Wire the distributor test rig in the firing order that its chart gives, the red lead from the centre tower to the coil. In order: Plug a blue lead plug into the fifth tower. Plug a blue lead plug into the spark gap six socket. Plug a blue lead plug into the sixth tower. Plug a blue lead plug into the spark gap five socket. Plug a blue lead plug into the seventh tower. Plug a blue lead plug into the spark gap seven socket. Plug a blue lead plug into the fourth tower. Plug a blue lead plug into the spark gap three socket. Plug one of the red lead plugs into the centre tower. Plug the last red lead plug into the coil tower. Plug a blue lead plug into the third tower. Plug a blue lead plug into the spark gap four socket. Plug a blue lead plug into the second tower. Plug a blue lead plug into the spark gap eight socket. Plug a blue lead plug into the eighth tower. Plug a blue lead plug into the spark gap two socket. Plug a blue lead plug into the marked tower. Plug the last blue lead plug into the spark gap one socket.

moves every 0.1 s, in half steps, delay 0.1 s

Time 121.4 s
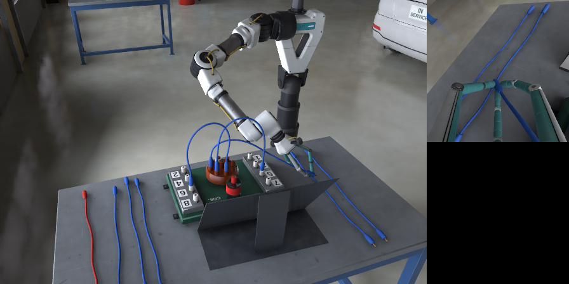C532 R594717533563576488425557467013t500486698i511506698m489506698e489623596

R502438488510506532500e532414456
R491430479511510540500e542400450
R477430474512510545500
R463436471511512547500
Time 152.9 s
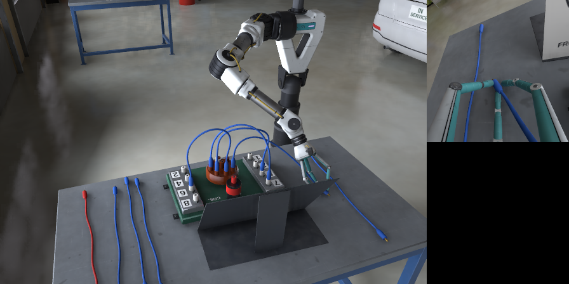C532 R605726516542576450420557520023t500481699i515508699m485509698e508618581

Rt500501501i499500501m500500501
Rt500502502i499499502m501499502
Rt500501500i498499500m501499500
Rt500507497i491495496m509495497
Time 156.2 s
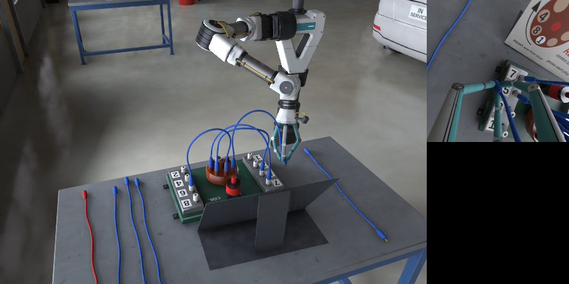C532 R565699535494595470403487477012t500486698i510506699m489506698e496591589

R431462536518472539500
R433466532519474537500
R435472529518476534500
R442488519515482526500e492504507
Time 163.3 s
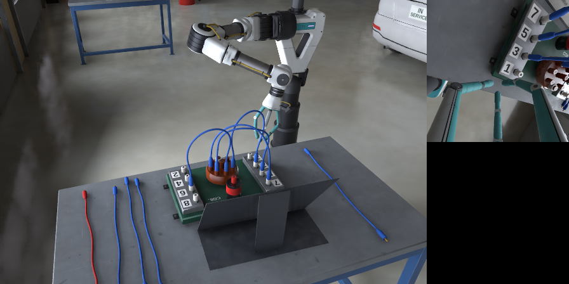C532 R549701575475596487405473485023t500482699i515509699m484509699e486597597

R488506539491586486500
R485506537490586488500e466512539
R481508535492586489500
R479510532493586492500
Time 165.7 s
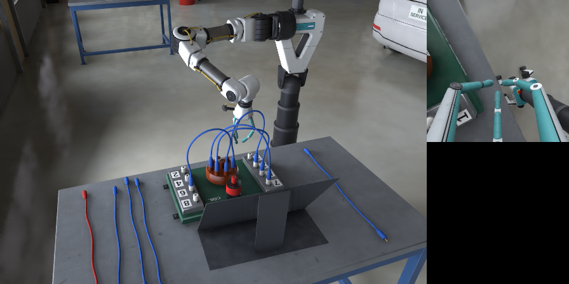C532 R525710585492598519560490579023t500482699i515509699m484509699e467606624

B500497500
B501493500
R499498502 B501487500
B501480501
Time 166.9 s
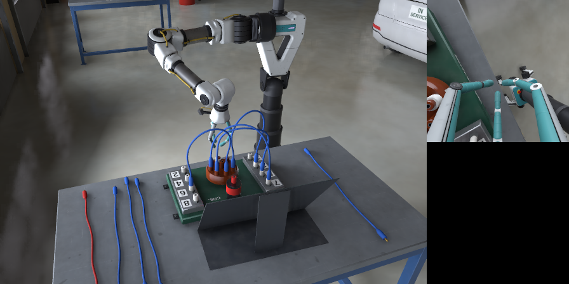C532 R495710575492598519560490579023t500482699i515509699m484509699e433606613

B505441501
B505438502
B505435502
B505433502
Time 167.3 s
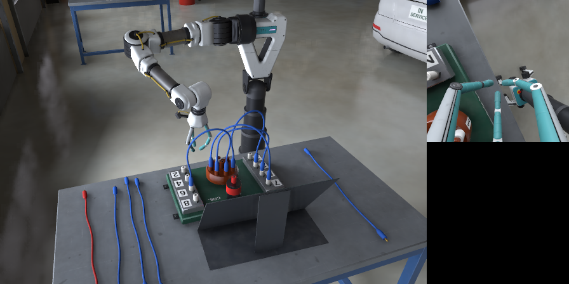C532 R471710567492598519559489580023t500482699i515509699m484509699e409606605

B506432501
B505432501
B505431501
B505431502
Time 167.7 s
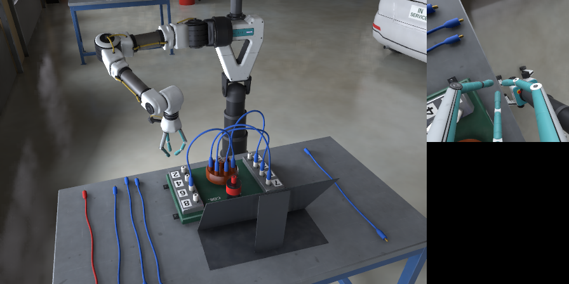C532 R447710560492598519559489580023t500482699i515509699m484509699e389606598

B506432502
B505433501
B505434501
B505436502
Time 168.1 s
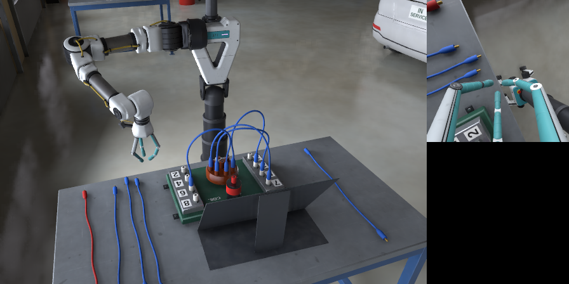C532 R421710551492598519559489580023t500482699i515509699m484509699e362606589

B505439502
B505442501
B504446501
B504449501
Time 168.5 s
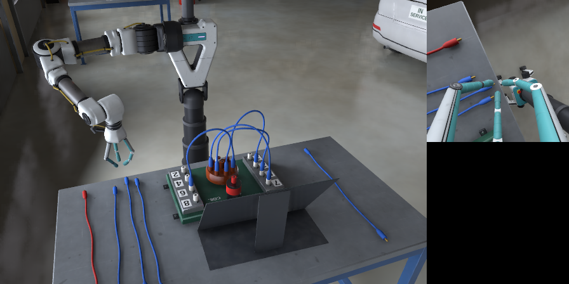C532 R396710543492598519559489580023t500482699i515509699m484509699e337606580

B504453501
B504457501
B503463501
B502468501
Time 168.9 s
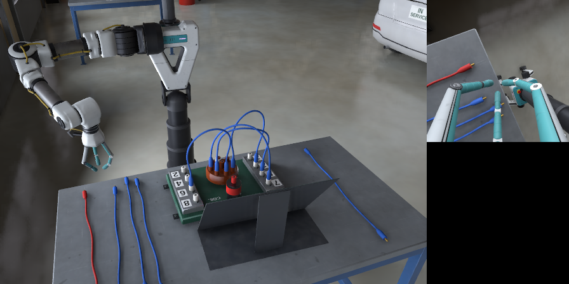C532 R378710536492598519558489581023t500482699i515509699m484509699e319606573

B502473500
B502478500
B501483500
B500489501
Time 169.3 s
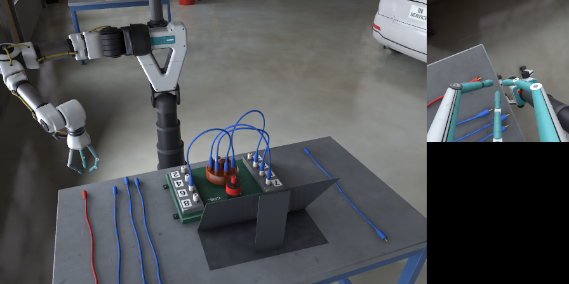C532 R366710532492598519558489581023t500482699i515509699m484509699e306606569

hold
hold
hold
R503500495504500502500
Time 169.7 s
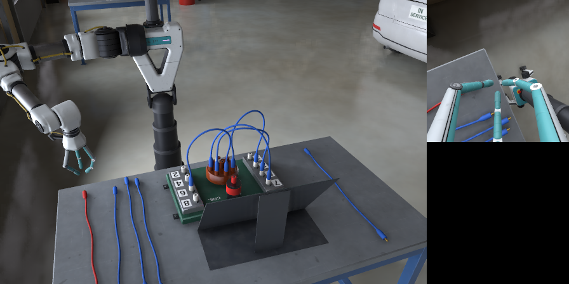C532 R364710532492598519558489581023t500482699i515509699m484509699e305606568

R502506483509500505500
R505514464520500509500
R511520449527502512500
R516524436535502516500
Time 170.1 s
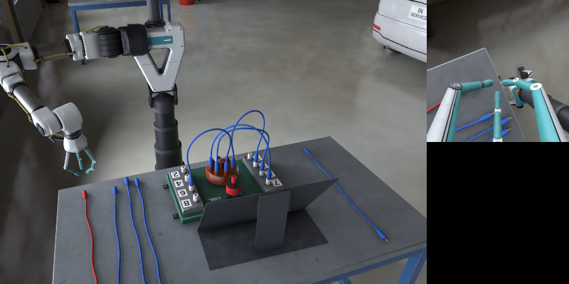C532 R364710530490597523558487580023t500482699i515509699m484509699e308606564

R519526431538502518500
R520526429538500518500
R520528429538500518500
R519526431536500517500
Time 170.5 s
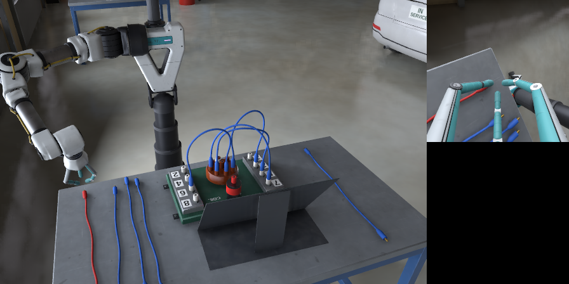C532 R366714520481588543561476576023t500482699i515509699m484509699e323608544

R518526437534500518500
R516520449527500514500
R512514465519500510500
R508506481511500506500
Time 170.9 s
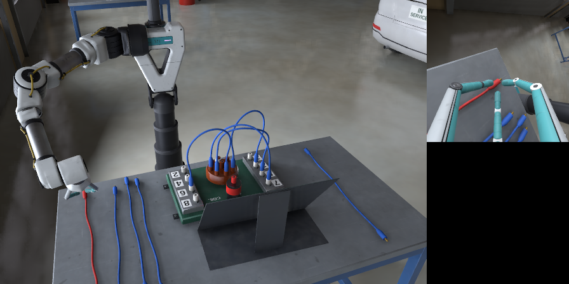C532 R368718510474575560564467570024t500482699i515509699m484509699e344616529

hold
hold
hold
hold
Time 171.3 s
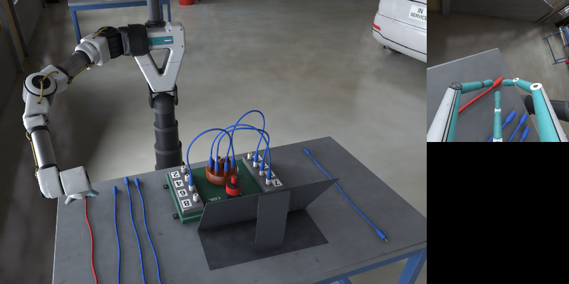C532 R369719507472572564564465568024t500482699i515509699m484509699e350619527

hold
hold
R499498502
hold
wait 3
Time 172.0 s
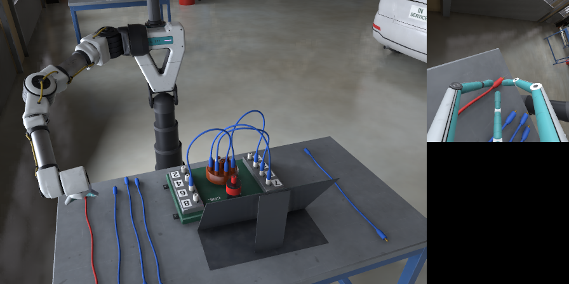C532 R369719507472572564564465568024t500482699i515509699m484509699e350619527

R499506511500504500500
R499516520500508500500
R495522527500510500500
R495526527500510500500e488512510
R496530520e497514505
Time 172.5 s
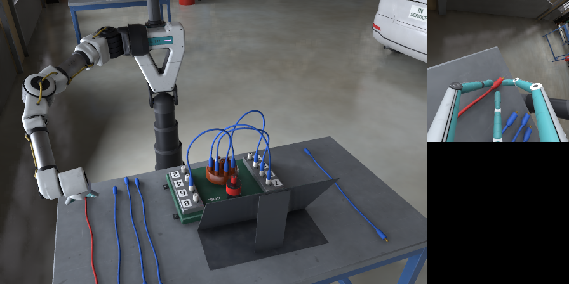C532 R368722510474572565567465565024t500482699i515509699m484509699e348621527

R500532513t500502500i498499500m502499500
R502524505t500504500i496498500m504498500
R502516501m504498500
Rt500504500i496498500m504498500
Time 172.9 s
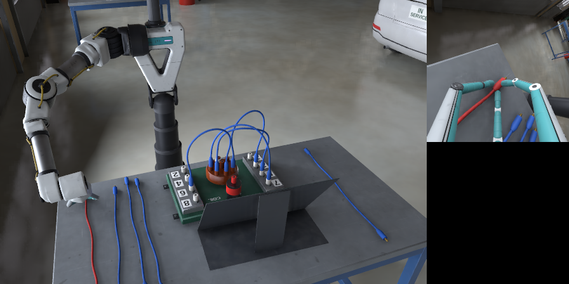C532 R368727511476572565568465564018t500485699i513507699m487508699e348623528

R501502503t500504500i496498500m499500500
R500498509497500501500t500504500i501500500
R497496519496502500500t500503499i494496498m506496498
R489494542494502499500t500505498i491494497m510494497
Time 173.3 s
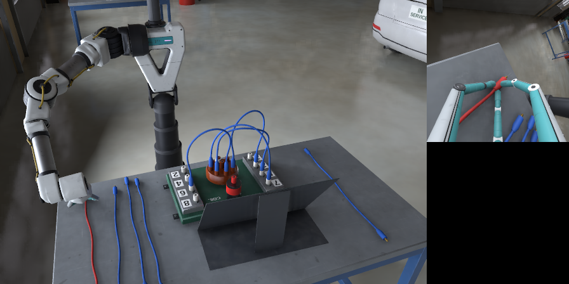C532 R368727512476572565569466564014t500488699i511507699m488507699e348623528

R479492566493502496500
R470492591491502495500t500506498i491495497
R463492607488502496500t500507497i490495496m509495497
R462498614488502496500t500508497i490495496m510494496
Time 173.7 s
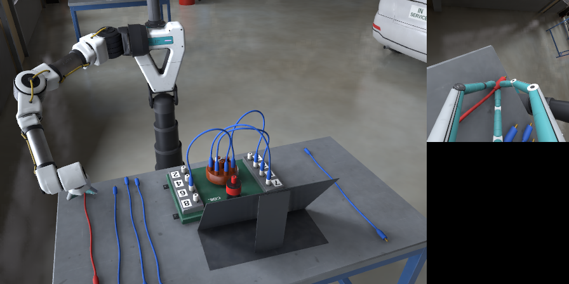C532 R363727524478576561569468565011t500488699i510506699m489506699e334618536

R464504610490502497500t500509497i490494496m512493496
R469512597491502495500i489494496m512492495
R476516580493502496500t500510497i488493496m513491495e448492552
R482516560493502496500t500510496i488493495m514489493
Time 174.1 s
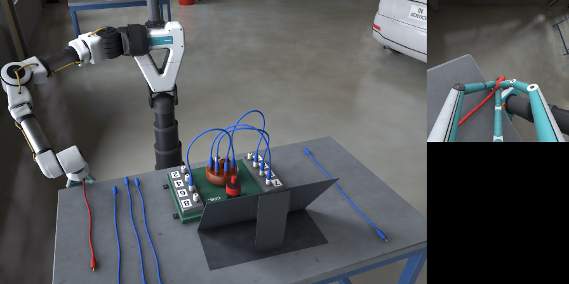C532 R358729538479579557568470566010t500489698i508505699m490507699e323616544

R489512542t500508497i491495496m511492495
Rt500503499i497498499m504497499
R498502512t500499500i501501500m500501500
Rt500499500i502501500m499501500
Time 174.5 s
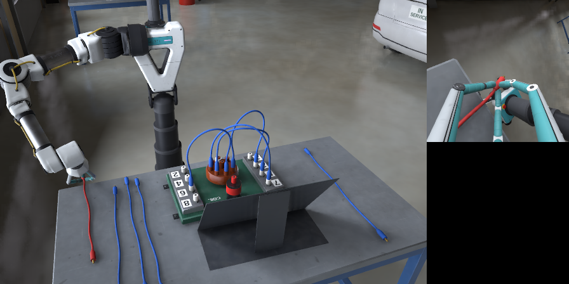C532 R356731545481581555569471567010t500488698i508505699m489507700e318615550

Rt500498500i502501500m498501500
Rt500498500i502501500m498501500
Rt500497500i502501500m498501500
Ri503502500m498501500
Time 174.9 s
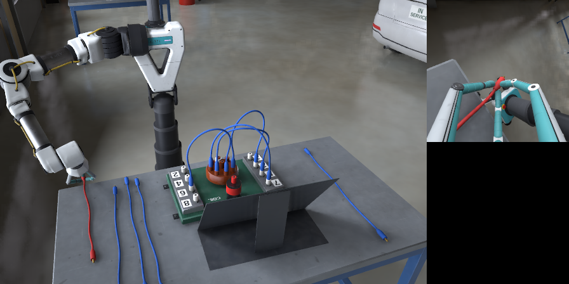C532 R356731545481581556569471567017t500485699i511506699m487509700e318615550

Rt500497501i504503501m497501500
R503498504t500493501i508505501m494503500
R502498505
hold
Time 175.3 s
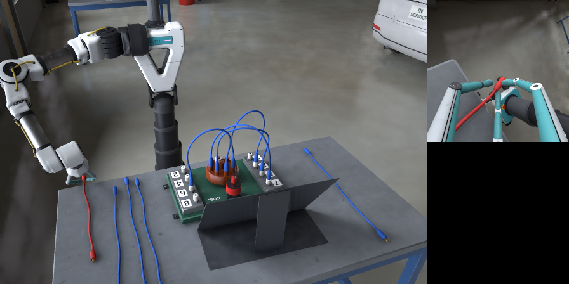C532 R356731545481581556569471567029t500479699i518510700m482511700e318615550

R500498504
Rm499500500
hold
R501498503
hold
R502504505500496500500t500503499i496498499m504498499
R503512511504490502500t500507498i491495497m509495497
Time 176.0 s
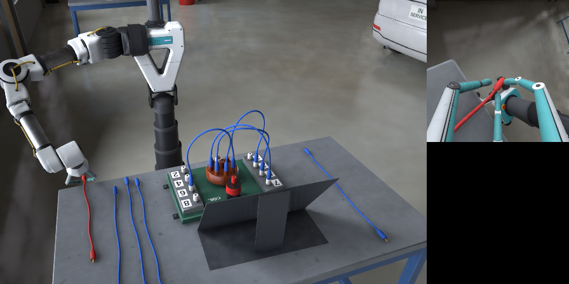C532 R356731545481581556569471567034t500477699i520512700m480512700e318615550

R502516513504488502500t500504500i496497500m504498500
R502512508504490502500t500502501i498498501m502499501
R502504505t500502501i499499501m501499501
Rt500504500i496498500m503498500
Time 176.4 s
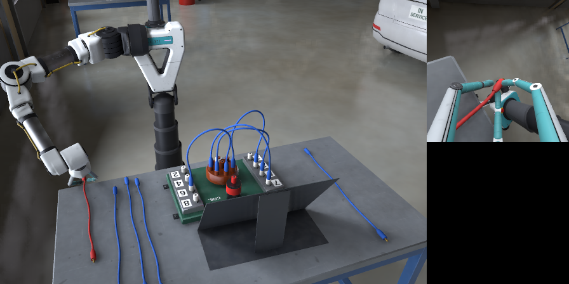C532 R356734547477580556565470570022t500482699i514508699m485509699e320617548

Rt500505500i496498500m504498500
Rt500504500i496498500m503498500
Rt500504499i495497498m505497498
Rt500512495i484490493m516490493
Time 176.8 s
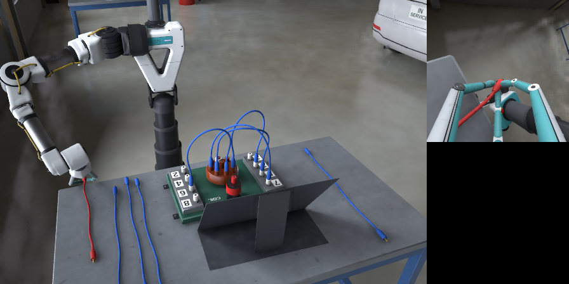C532 R356734547477580556565470570016t500486700i511507700m487508700e320617548

Rt500520491i474485487m526485487
Rt500522490i473484486m528483486
R501492503t500521492
R501480503i475484487
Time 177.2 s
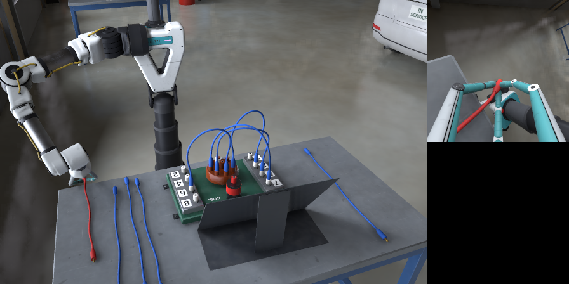C532 R356734547477580556565470570011t500488698i509506698m489508699e320617548

R501464503
R501446503t500520492
R502448501
R501462503
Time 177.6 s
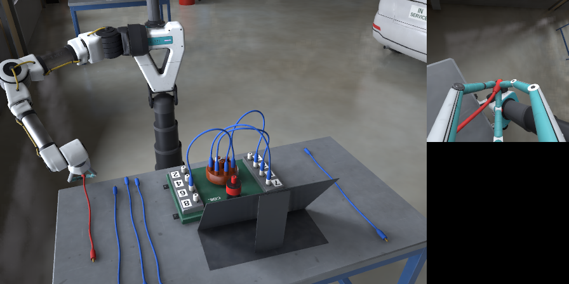C532 R356728547477580556565470570011t500488698i509506698m489508699e318615550

Rm526481486
hold
hold
hold
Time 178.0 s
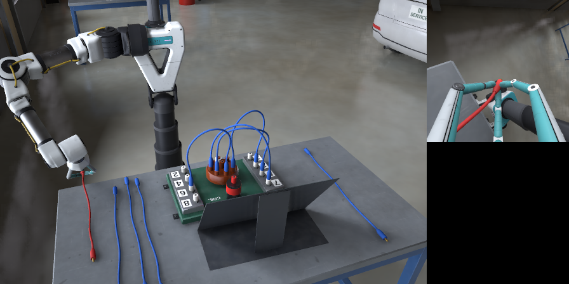C532 R356725547477580556565470570011t500488698i509506698m489507698e317613551

hold
hold
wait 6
Rm526480486
hold
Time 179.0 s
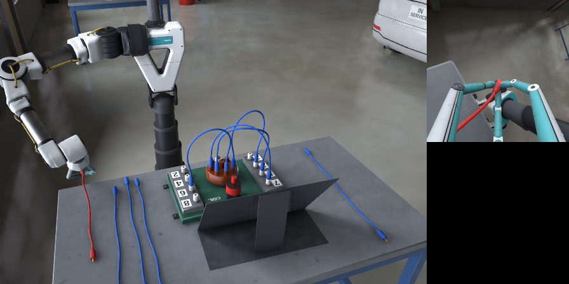C532 R356725547477580556565470570011t500488698i509506698m489507698e317613551

hold
hold
hold
hold
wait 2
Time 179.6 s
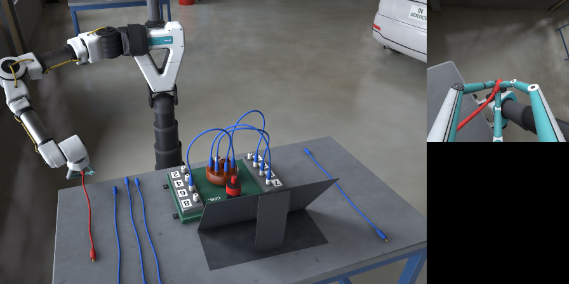C532 R356725547477580556565470570011t500487698i509506698m489507698e317613551

hold
hold
hold
R515488501
R531474501
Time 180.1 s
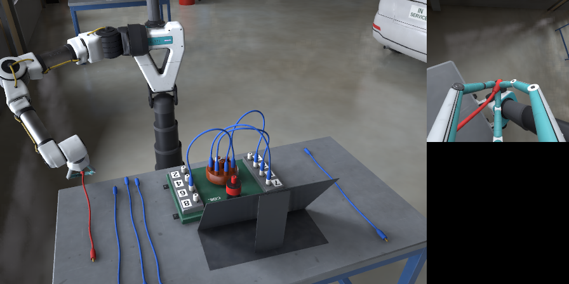C532 R356725547477580556565470570011t500487698i509506698m489507698e317613551

R558452501
R580434502
R601422501
R613418501t499520493i476484488m526480486
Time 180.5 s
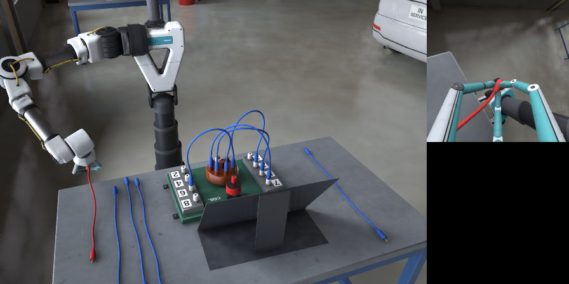C532 R365717547477580556565470570011t500487698i509506698m489507698e319612549

R620420500
R624424500
R629434500
R633442500498502499500e578486437
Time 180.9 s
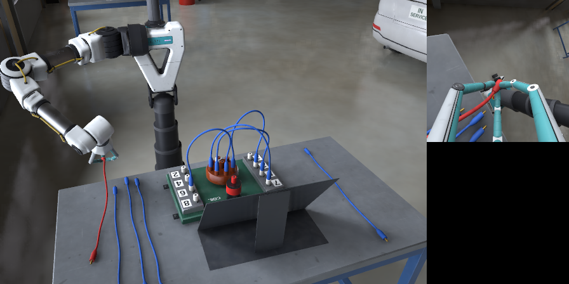C532 R387704546477580555564470570011t500487698i508505698m488506698e330610538

R635450501492502498500
R640456501483504498500t499521492i478484488
R640462504473506495500
R641466507465510493500
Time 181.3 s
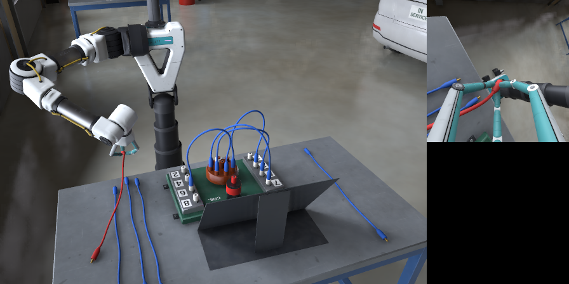C532 R410697546478584550565475571011t500487698i508505698m488505698e344607528

R639470506460512490500
R639472506458512489500
R639474506456512488500t499521492i479484489m528482485
R642474505456512488500e605460468
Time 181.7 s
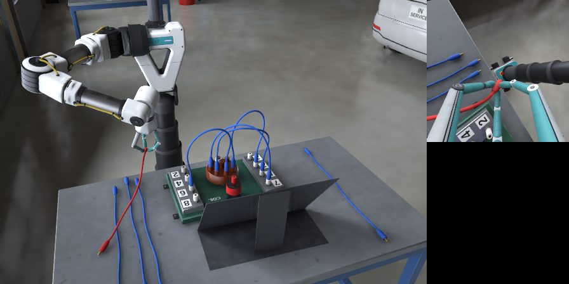C532 R433693545485594530569488571011t500487698i508505698m488505698e359602522

R643474508456512488500e615456471
R643474508457512486500e619454477
R640476509458512485500e627454486
R641478507458512485500e631458492
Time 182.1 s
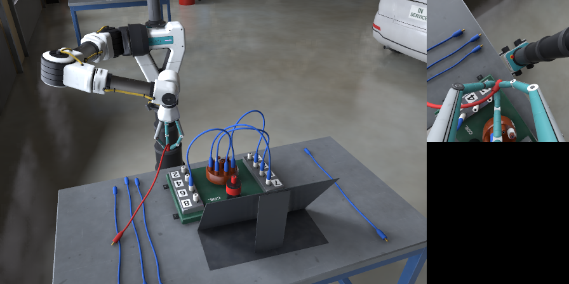C532 R454690544492599510573499569011t500486698i508505698m488505698e374597518

R639476506458512485500e633456500
R640478504458512485500
R640478500459512483500t499521492i480483489m527483486
R638478496459512483500
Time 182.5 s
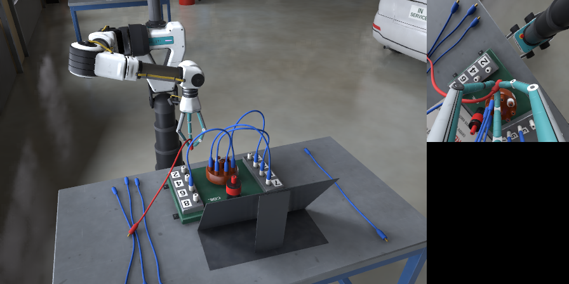C532 R477687543499599487578508562011t500486698i508505698m488505698e397590517

R624480489462510482500e606526518
R609484483465508484500e578588507
R587496476473508488500e549624501
R566508469478506491500e535604503
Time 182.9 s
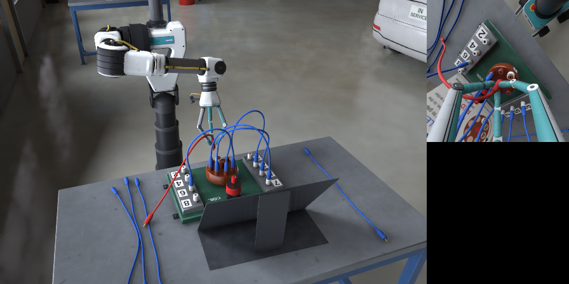C532 R498684540507594467582513556011t500486699i509504698m489505698e417591521

R543518471485504494500
R523520478491502495500t499522492i480485490
R509518487
hold
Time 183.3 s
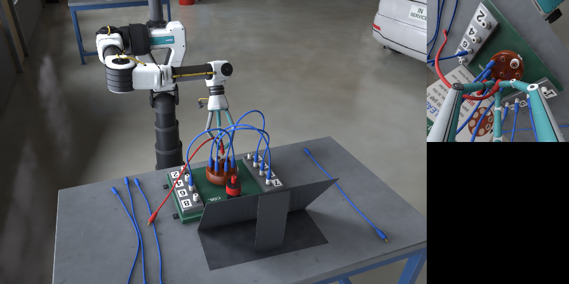C532 R505687534509591460584514553011t500486699i509504698m490506698e421605521

R500504500498500499500
hold
Rt499522492m525481487
hold
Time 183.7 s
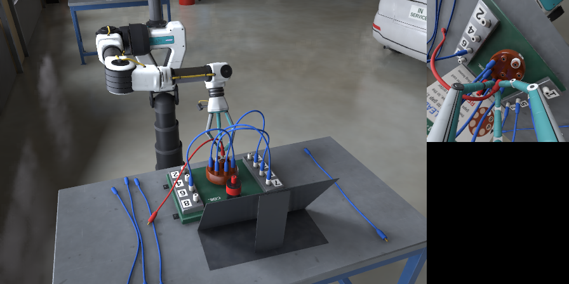C532 R505687534510591460584514553011t500486699i509503698m490506698e421606521

hold
hold
Rt499522491i480487490
hold
